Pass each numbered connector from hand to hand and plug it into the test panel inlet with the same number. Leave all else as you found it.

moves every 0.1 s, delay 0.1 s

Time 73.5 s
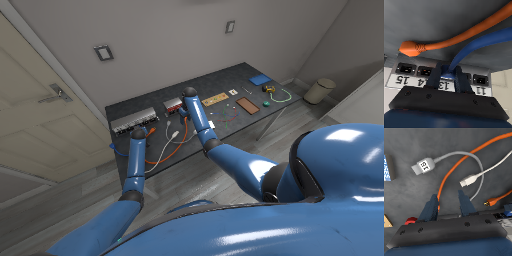C554 R491672389486599500422489438049e527634317 L409688382465569563412500452033e441649266

L498499504
L497500505500500500500
hold
hold
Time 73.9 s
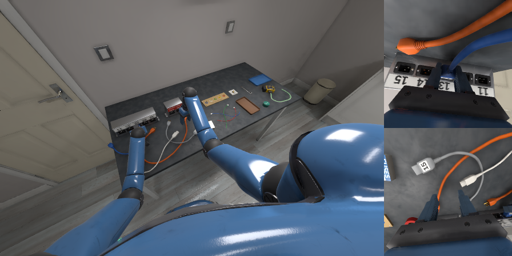C554 R490672389486599500422489438049e527634317 L408688384465569563412500452033e440648268

hold
R513502502498513500500 L495499507
R526503503495525499500 L492499513
R530503504494529498500 L490499517
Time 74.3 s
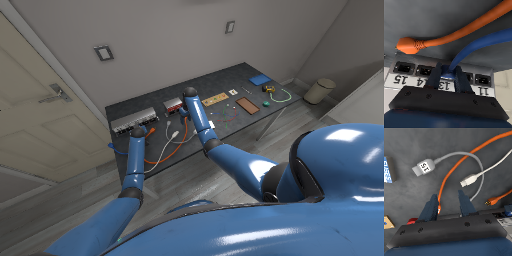C554 R493672390486599500418489444049e528635317 L408688385466570563412500452033e440647269

R530503505494529498500 L489499519
R529505505494529498500 L488499519
R527506506494529497500 L489499518
R527506507494530497500 L490499517
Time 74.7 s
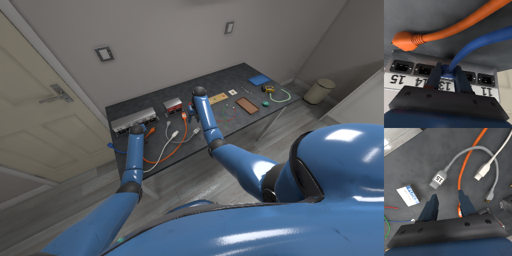C553 R506673392488599497402487486049e532635320 L405688389466571562412500452033e437645275

R528506507494529497500 L490499516
R528506507494529496500 L493499510
R528506507494529496500 L497499503
R528505505495529496500 L500499499
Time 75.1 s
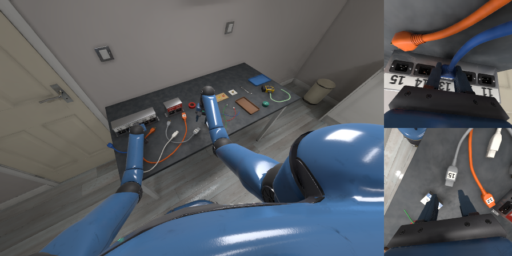C553 R519675393490599494405493532049e538635321 L405689389466571562412500452033e438645274

R528502502496527496500 L501498496
R518500499497517497500 L501498496
L501498495
hold
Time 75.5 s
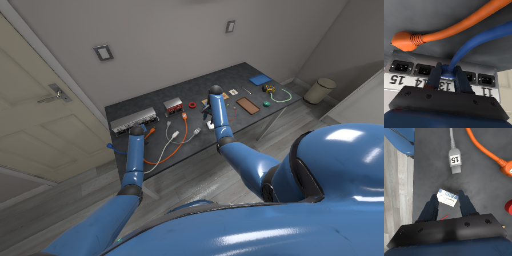C554 R531677392492599490423500564049e543634320 L407688386466570563412500452033e439646270

hold
R500498498 L502498495
hold
hold
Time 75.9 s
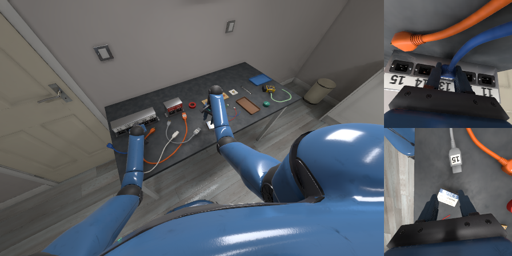C554 R531677392493599490424501564049e543634320 L407688386466570563412500452033e439646270

R501497497
hold
hold
hold
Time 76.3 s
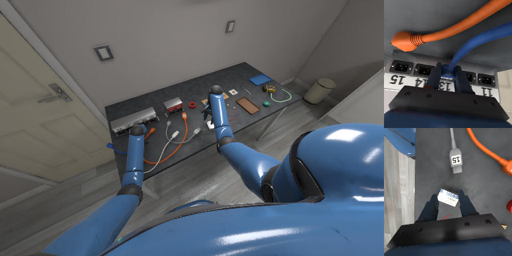C554 R531676392493599490423501564049e543635320 L407688387466570563412500452033e439646270

L501499497500500500511
L500499499
hold
R498501499 L500497498
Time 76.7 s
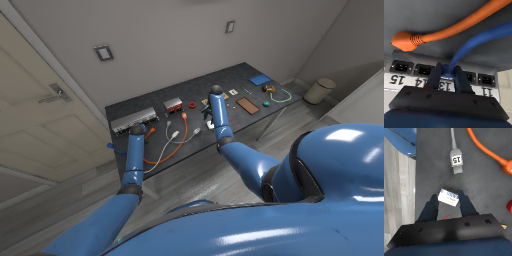C554 R531676392493599490423501564049e543635321 L406689388466570563412500452035e439646272

R491508497 L504487494500501500500
R483515495 L509476491500503500500
R475510492 L516474490498508500500
R470502489 L524479491496513499510
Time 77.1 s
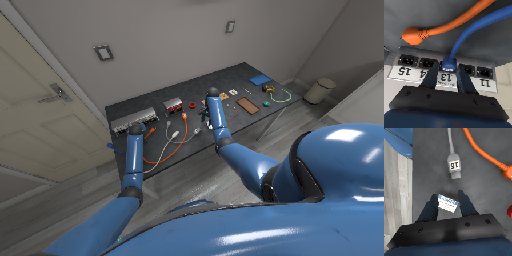C554 R526680391493599490423501564049e541636319 L409681384468570564411500455044e440647269

R475504491 L530486493497516499500
R485511495 L533493495497517499500
R494509498 L535497497497517499500
R499504500 L536499498498518499500
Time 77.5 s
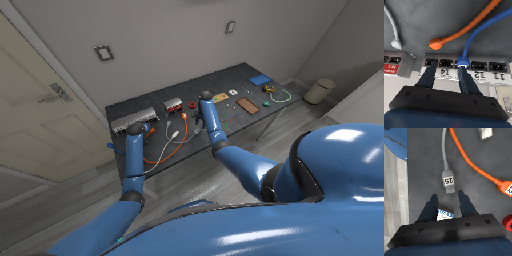C554 R517683388493599490423501564049e537637317 L422676382484574566402499478054e441649266

L536500498498518499500
R500499500 L535500497499517499500
L536500497500517499500
L536500497500517499500
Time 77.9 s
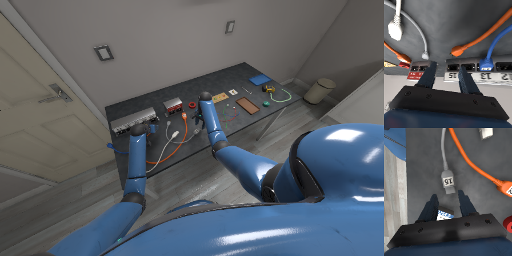C554 R516684388493599490423501564049e537637316 L438676380503575566400500504054e443650264

L535499498500517499500
L536499497501517499500
L536499497502517499500
L535500497503517499500
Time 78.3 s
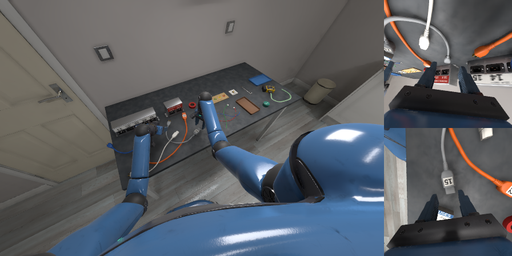C554 R516683388493599490423501564049e537637316 L454676379521574564405501530054e444650264

L535502497503517499500
L533505496503517498500
L527511497503514498500
L519517498503511499500
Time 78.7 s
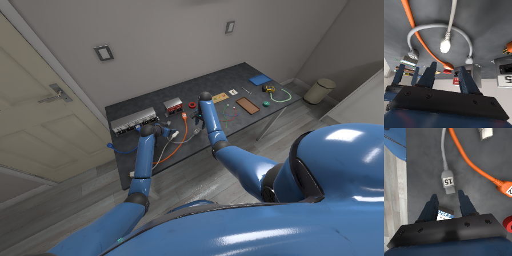C554 R516683388493599490423501564049e537637316 L469678378538571560415500553054e446650264

L510512499
L502504499
L500500499
hold
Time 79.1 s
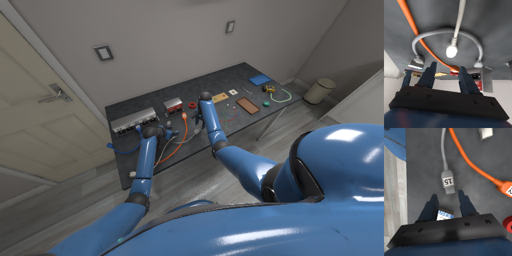C554 R516683388493599490423501564049e537637316 L473682377542570558419500559054e447650264

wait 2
R500500500
R500501501
R500501501
hold
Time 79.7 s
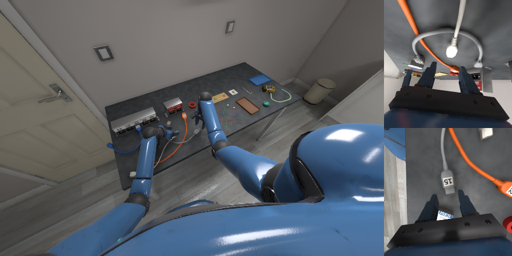C554 R516684388493599490423501564049e537637316 L473682377542570558419500559054e446650264

hold
R500511501 L499511500500498500495
R499522501500500500496 L498521501500496500491
R499523501 L498523501500496500500
R499519502501499500500 L499519501
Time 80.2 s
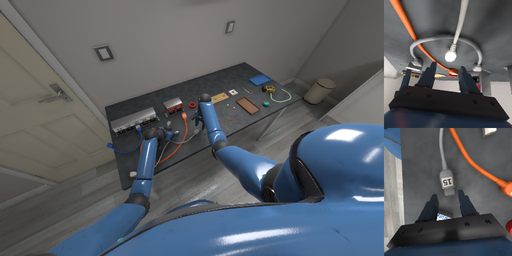C554 R516689389493599490423501564049e537637317 L472687378541570559418500557054e447650263

R499515501 L499516500
R499512500 L500511499
L500506499
R500501500
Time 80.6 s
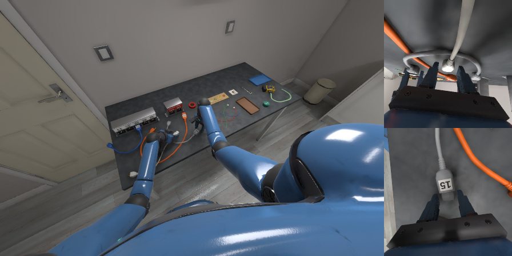C554 R516696389493599491423500564045e537637316 L472694378539569560416500555045e447650263

hold
R500500500500500500460 L500499500500500500460
R500500500500500500460 L500499500500500500460
R500499500500500500460 L500499500500500500460
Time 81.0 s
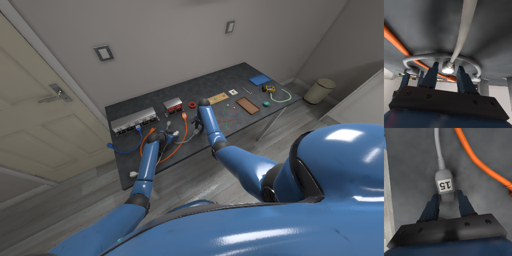C554 R516697389493599491423500564045e537637316 L472694378539570560417500555044e447650263

L500499500500500500462
R500500500500500500467
hold
L500500500
hold
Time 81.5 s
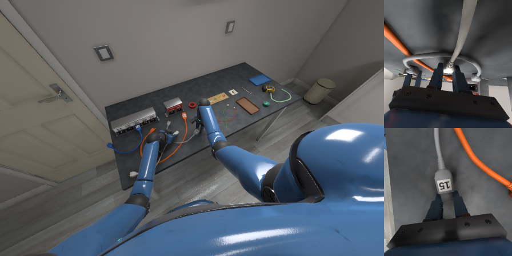C554 R516696389493599491423500564028e537637317 L472694378539570560417500555026e447650263

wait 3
L502488499502500498500
R498498500 L504476497504501497500
R490491503501500501500 L505469496505503497500
R479483507502500502500 L505465497506503496500
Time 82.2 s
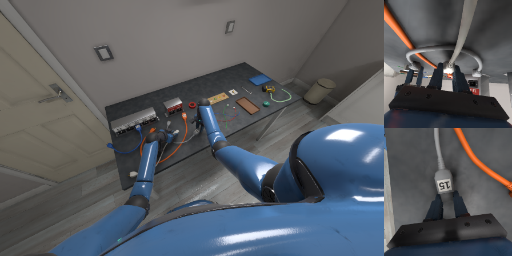C554 R515696389493599491423500564028e537637317 L473689377541567562417500555026e447651261

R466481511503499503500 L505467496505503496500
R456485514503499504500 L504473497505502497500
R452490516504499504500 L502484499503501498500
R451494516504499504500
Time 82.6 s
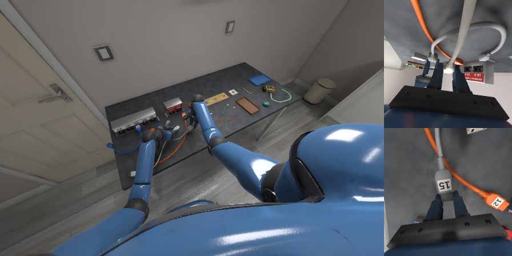C554 R502690394489599494422495563028e531632321 L475675376547560565419500559026e446652258

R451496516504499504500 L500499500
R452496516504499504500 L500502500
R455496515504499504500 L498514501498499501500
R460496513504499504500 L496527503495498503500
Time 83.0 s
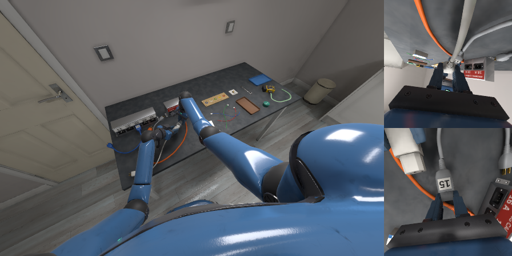C554 R480688401484599499422488561028e520620328 L475675376548559565419500559026e446652258

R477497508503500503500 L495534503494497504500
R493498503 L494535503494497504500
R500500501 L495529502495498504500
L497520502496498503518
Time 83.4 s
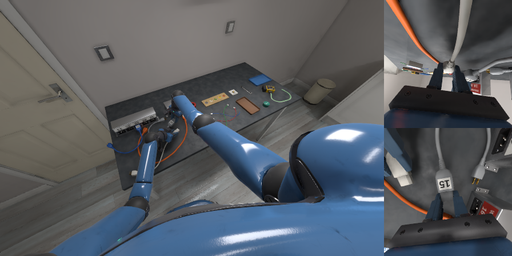C554 R470687404480598503421483559028e515610333 L473689377542566562417501556026e447651261

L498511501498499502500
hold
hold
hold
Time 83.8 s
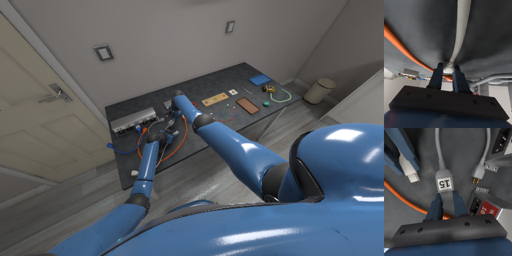C554 R469687405480598503422482559028e514609333 L472694378539569560416500555033e447650263

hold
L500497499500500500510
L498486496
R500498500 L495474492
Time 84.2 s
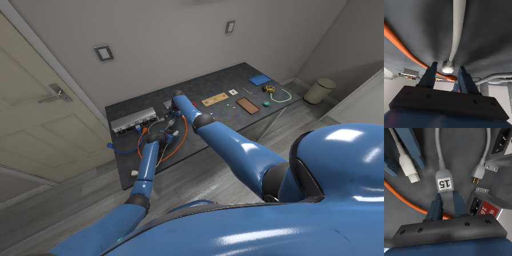C554 R469687405480598503422482559028e514609333 L472694378539569560416500555054e447650262

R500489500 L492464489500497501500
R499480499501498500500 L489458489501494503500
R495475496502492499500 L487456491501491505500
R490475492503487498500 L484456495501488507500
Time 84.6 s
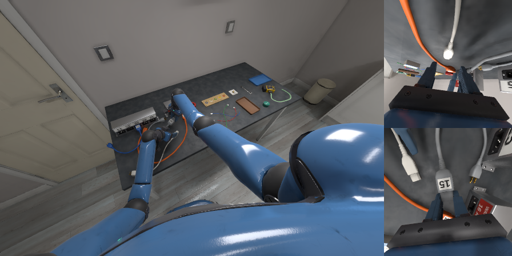C554 R469682405480598503421482558028e515612331 L468679374535570562414498551054e446652258

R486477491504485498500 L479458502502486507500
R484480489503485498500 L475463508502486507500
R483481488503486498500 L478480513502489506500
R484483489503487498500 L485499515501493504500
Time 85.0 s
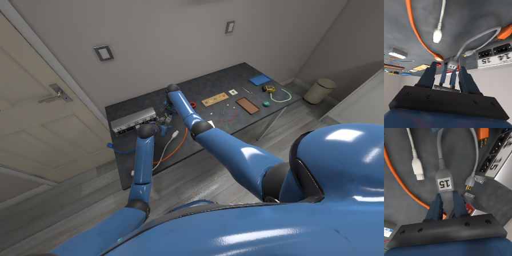C554 R464673401483598505410482539028e512615328 L459661374515571569407488533054e447651260

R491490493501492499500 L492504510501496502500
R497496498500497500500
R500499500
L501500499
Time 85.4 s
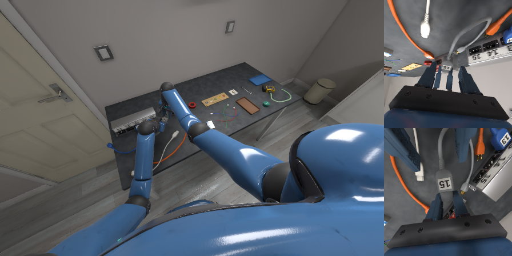C554 R460668398484599505405483527028e510616326 L455661378508570571405484526054e448650263

hold
hold
R500499499500499500500 L500512508502501499500
L500523517505502499495
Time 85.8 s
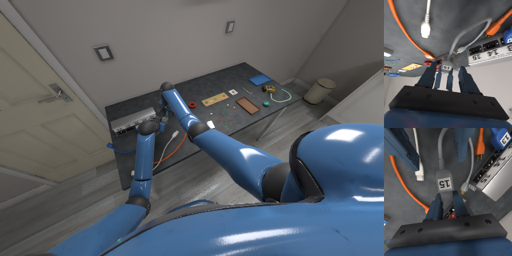C554 R460668398484599505405483527028e510616326 L455661378508570571405483526054e447650262

L501523521506502499500
L503516521505502498500
L504509519
L504503515
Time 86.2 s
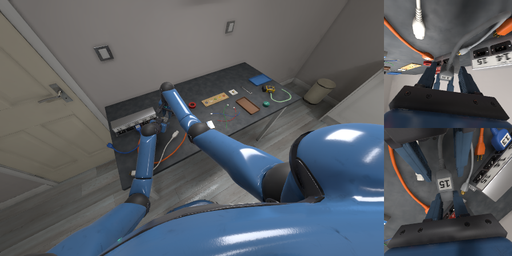C554 R460668398484599505405484526028e510616326 L456670387511565575405484528054e447650264

L503500508
hold
hold
L500500499500500500460
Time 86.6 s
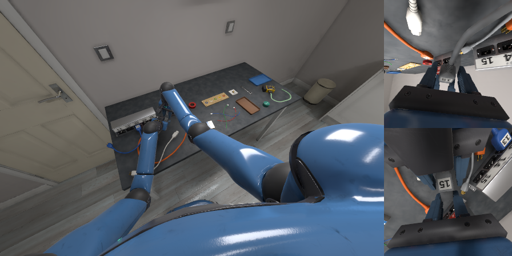C554 R460668398484599505405484526028e510616326 L457671391512564576405484528049e447648267

L500500499500500500460
L500500500500500500465
hold
hold
hold
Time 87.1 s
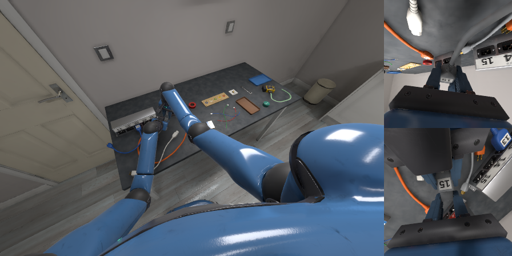C554 R460668398484599506405483527028e510616326 L457671391512564576405484528033e447648268

R500500499500500500521
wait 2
R500499500
R500499500
hold
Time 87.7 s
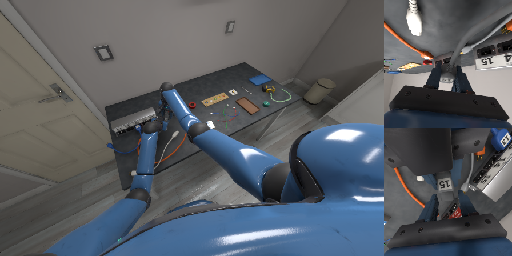C554 R460668398484599505405484527049e510616326 L457672391512564576405484528033e447648268

R504495505501499500500 L496500499498496499500
R512485515503497499500 L488503499495490497500
R521486522506493498500 L484506499492486495500
R532498525509489496500 L480508498491483495500
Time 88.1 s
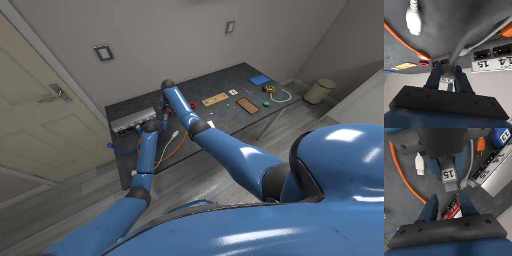C554 R463664403485599508404484523049e510614328 L454673391507568573403488520033e447648269

R535510523511487495500 L482507498491483496500
R536516521511487494500 L482507498492483496500
R535520519512487493500 L483507499493483496500
R532524518512486493500 L483509499493483496500
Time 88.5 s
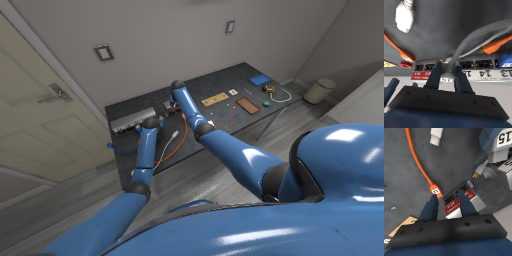C554 R478669412490597521401490501049e517618328 L446676390495576565400497495033e447645273

R524528514510488494500 L484510499493483497500
R515533508508491495500 L485511499493482497500
R507527504505495496500 L487512501494482498500
R502513501 L489513502495482498500
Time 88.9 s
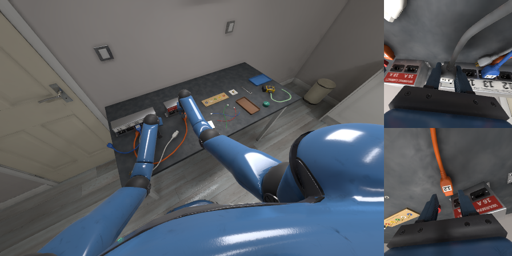C554 R488682417494594533401499484049e522625325 L439681390483583553405501469033e447642279

L491515503496486499500
L494518504498492500500
R500499499 L497515503499496500500
L499507501
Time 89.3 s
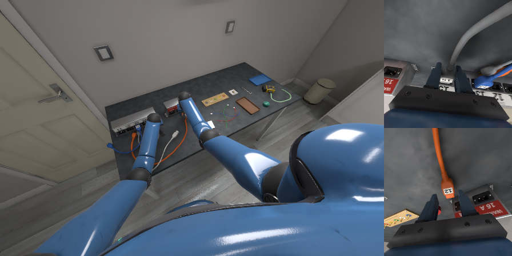C554 R488684418495594534401500484049e522625324 L435689392475586545412500453033e448637285

hold
hold
L498499504
L496499508
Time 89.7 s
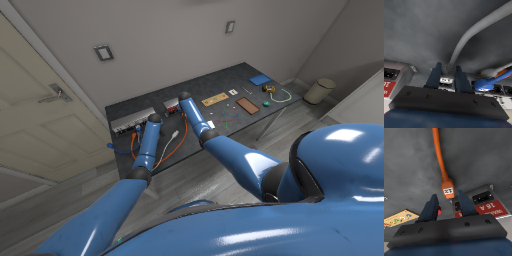C554 R488684418495594534401500484049e522625324 L435690392475586545412500452033e448637286

L496499508
L497499506
L497498505
L497499503
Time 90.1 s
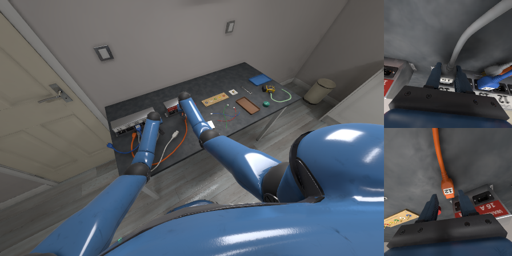C554 R488684418495594534401500484049e522625324 L434689396475586545412500452033e447634289

L497499504
L497499505
hold
L499499501500500500500
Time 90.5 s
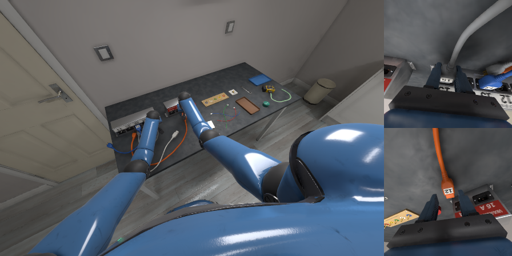C554 R488684418495594534401500484049e522625324 L432689398476586545412500452033e446632292

hold
hold
L496499507
L493499513
L490499517
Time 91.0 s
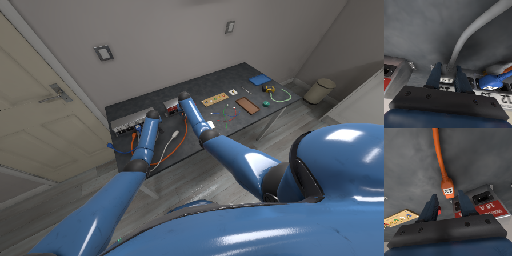C554 R488683418495594534401500484049e522625325 L432689398476586544412500452033e446630293

L489499518
L489499518
L489499518
hold
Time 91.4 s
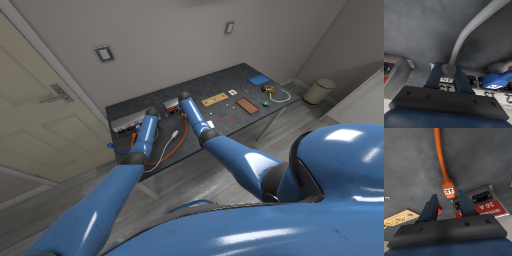C553 R487683419494594534401500484049e521626326 L430690403476587544412500452033e444625300

L491498514
L494498508
L498498502
L500498498
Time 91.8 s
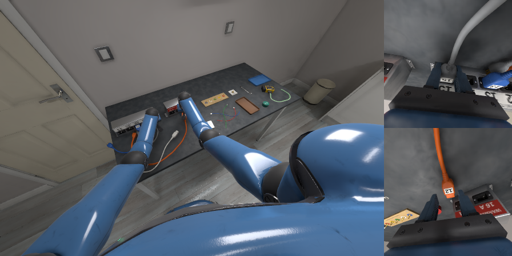C553 R487683419495594534401500484049e521625326 L430690402476587543412500452033e445625299

R500500499 L502498494
L502498494
L502498494
L502497493
